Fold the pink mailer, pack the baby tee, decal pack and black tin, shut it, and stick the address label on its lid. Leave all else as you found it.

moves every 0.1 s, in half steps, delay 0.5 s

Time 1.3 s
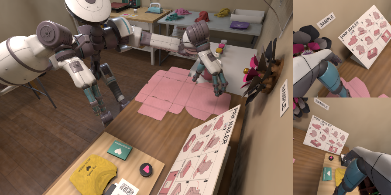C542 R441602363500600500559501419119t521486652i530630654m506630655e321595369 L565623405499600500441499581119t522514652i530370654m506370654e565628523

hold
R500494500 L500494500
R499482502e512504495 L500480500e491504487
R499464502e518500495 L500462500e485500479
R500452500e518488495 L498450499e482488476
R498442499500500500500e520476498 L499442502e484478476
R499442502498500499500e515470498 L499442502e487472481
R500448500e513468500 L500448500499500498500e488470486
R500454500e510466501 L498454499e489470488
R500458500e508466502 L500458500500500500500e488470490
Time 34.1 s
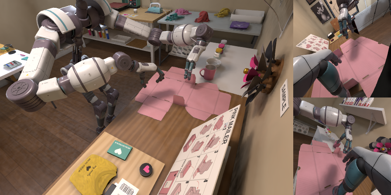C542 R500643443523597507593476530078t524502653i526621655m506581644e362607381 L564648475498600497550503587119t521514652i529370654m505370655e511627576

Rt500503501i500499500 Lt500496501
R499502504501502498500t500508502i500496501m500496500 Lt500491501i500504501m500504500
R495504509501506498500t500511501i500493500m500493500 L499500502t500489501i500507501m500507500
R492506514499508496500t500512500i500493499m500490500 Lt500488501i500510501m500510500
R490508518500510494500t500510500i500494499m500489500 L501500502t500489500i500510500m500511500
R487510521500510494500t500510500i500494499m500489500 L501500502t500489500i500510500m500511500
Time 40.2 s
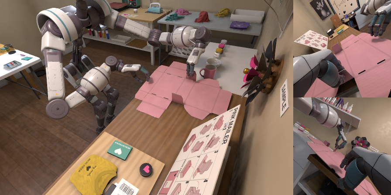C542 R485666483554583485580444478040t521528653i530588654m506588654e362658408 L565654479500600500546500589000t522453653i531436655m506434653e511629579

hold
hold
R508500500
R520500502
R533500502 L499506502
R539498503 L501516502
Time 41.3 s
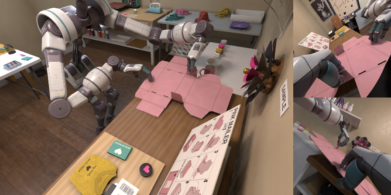C542 R489666483554583485580444478040t521528653i530588654m506588654e365659409 L565646479500600500547500589000t522453653i531436655m506434653e512626578

L501516502m500499500
Lt500501500i500499500m500499500
Rt500502500 L496500501t500502500i500497500m500497500
L481498509t500507500i500491499m500493500
L464498516500502500500t500510500i499488499m500489501
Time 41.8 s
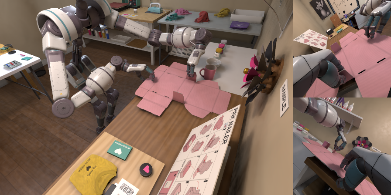C542 R494666483554583485580444478040t521527653i530588654m506588654e369660410 L567658481500600500546500589001t521455653i531435655m506433653e510630581

L447498524500504500500t500512500i499485500m500487501
L438498527t500512500i499486500m500487501
L437500515499502502500t500512500i499487500m500488500
L443502493499502502500t500511500i499489500m500489500
L453504463t500511500i500489500m500489500
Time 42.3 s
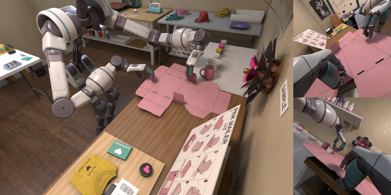C542 R494666483554583485580444478039t521528653i530588654m506588654e369660410 L564659483500600500547500588010t521459653i531430654m506428653e510631582

L459504442t500511500i500489500m500489500
L461506430t500509500i500490500m500491500
L461508428500498500500i500494500
Rt500500499 L461518430500494500500t500501500
L463526437500492500500m500499500
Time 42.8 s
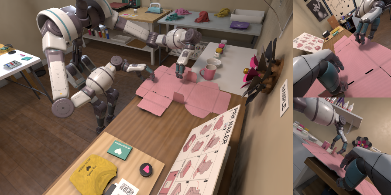C542 R493666483554583485580444478039t521528653i530588654m506588654e369660410 L551659486501600500549500587045t521476653i530410654m506410654e506639592

L475538457
L489544480498496499500
R500500500 L499544496
Rt500500501 L500534500
L500526500
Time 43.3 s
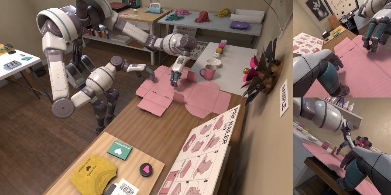C542 R494666483554583485580444478039t521528653i530588654m506588654e369660410 L539662467500600500547500589069t521487653i530398654m506398654e504641580

L500530500
hold
Rt501505499 Lt501499501
Rt500506499 Li500499501
Rt500507499
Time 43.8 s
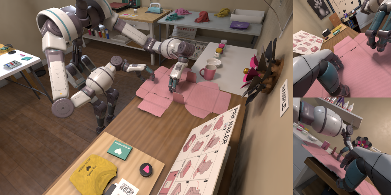C542 R493666483554583485580444478042t521526653i530588654m506588654e369660410 L537669463500600499544501590068t521486653i530398654m506398654e501645578

Rt500507499 Li500498501
Rt500507499 Lt502499500
R507490496501502502500t500507499
R514480494501504502500t500507499e525494499 Lt502498500
R526466489501506502500t500508499e539488497 Li499497500
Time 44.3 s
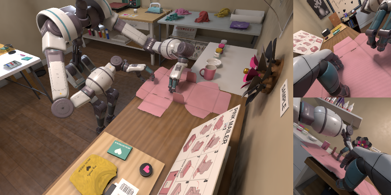C542 R493666483554583485580444478043t522525654i530588654m506588654e369660410 L537670463500600499544501590068t521487653i530399654m506398654e501646577

R534458483501506504500
R542456477
R548464473501500504500t500508498
R553474470t501508498e534478489
R556482467501500498500e528480490
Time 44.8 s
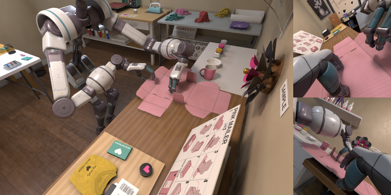C542 R494664482554583484580444477041t521526654i530588654m506588654e371659410 L537670463500600499544501590068t521487653i530399655m506398654e501646577

R553498468498500491500t501507499e512492495
R553510468494500484500e496502501 Lt503498500i500497500
R547520470494500479500e483512507 Li500497501
R539526474492500477500e476518510
R526524483495500482500t501505500e479518508
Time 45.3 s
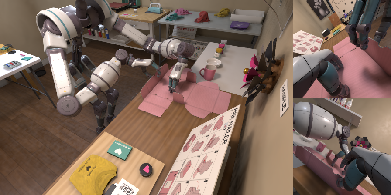C542 R505654477551585484581447475039t521528653i530588654m506588654e381655409 L537670463500600499545501589068t521487653i530398654m506398654e501646577

R516516490 Li500496500
R502496499501500502500t500502500
R493480502504500514500t500501500
R479458502508498523500t500499500
R461446497509496532500t500498500i500501500e527446464 L500524500
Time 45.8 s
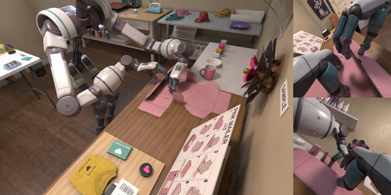C542 R516656470562576480572434478036t522532652i530588654m506588654e380656409 L537670463500600499545501589068t521486653i530398655m506398654e501646578

R439448482510494536500t500494500i500504500m500504500e505430449 L501512502
R421460464510492536500t500489500i500507500m500507500e472426439 L503494505
R402480452508490536500t500486500i500510500m500510500e434426434 L503464509502498499500
R389496446507488533500t499487500i500511500m500511500e407426434 L502432515501494498500t500498500i499500500m500501500
R383504444507488533500t499488500i500511500m500511500e391422440 L493418529500480500500t498495500i500505500m500505500e514482536
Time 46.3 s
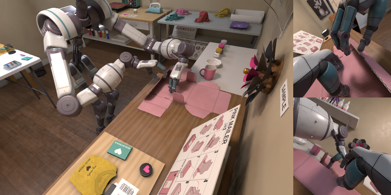C542 R512651471555581483578442476036t522531653i530588654m506588654e382654408 L537670463500600499545501589068t521486653i530398655m506398654e501646578

R383510446507490533500t500490500i500510500m500510500e385418446 L482432540500466500500t498492500i500509500m500508500
R388508448507490531500 L475440547500454500500t499490500i500511500m500510500
R396510450508490530500 L472448550499450502500t499490500i500511500m500511500
R422508462506492523500 L471460548498450506500t500491500i500511500m500511500
R453506477504496516500 L471474541495450509500t500491500i500511500m500506500
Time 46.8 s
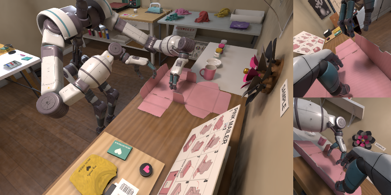C542 R489645461530595492593469480064t521516653i530600655m506600654e372636393 L538661465500600500542500591067t523484653i529395655m506398654e503643579

R480504492 L470490537495450511500t500498500i500506500m500505500
R495502496 L471498535493452515500t500497500i500505500m500503500
L469502534492452514500m500501500
L469502534492452514500t500493499i500506499m500502500
L467502534492452514500t500499500i500501500m500501500
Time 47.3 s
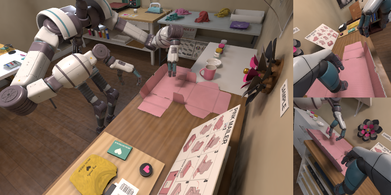C542 R464647449510600498599490487080t522508653i530608655m506608654e344617384 L531647477498600499502501600038t521471653i530411655m506414654e502645594

L467504534493452517500
L466504536493452517500
L467504534493452515500t500501500
L467504534492450514500
L467504534492452514500
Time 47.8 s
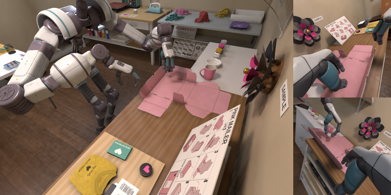C542 R462647449507600499599493487080t522508653i530608655m506608654e341615383 L522646486489599489459505591025t522464653i530420654m506417654e495653607

L472502529495460511500
L479502521498472508500
L489502509501484504500
hold
hold
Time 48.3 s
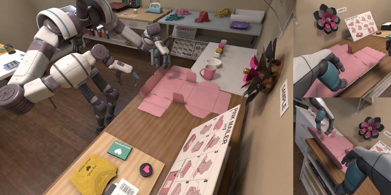C542 R462647449507600499599493487080t522508653i530608655m506608654e341615383 L513646494483595475423503564027t521466653i530419655m506418654e485662614

L500500500500502500500
L500500500
hold
hold
hold
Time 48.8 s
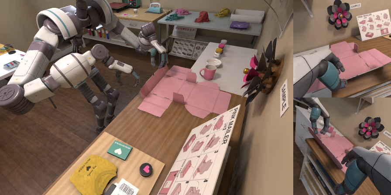C542 R462647449507600499599493487080t522508653i530608655m506608654e342615383 L510647497483594470413500549027t521466653i530419655m506418654e479667616

hold
L500502500
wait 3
L495514496
L492530493
L493550488
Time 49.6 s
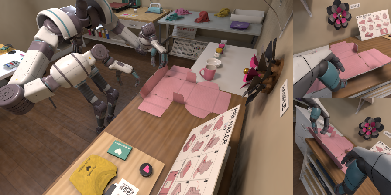C542 R462647449507600499599493487080t522508653i530608655m506608654e342615383 L510647497483594470413500550027t521466653i530419655m506418654e479667616

L503562484
L511568478
L515562477t500499500i500503500m500501500
L512546483t500495500i500506500m500505500
L507530490i500506500
L504514495t500496500i500506500m500505500
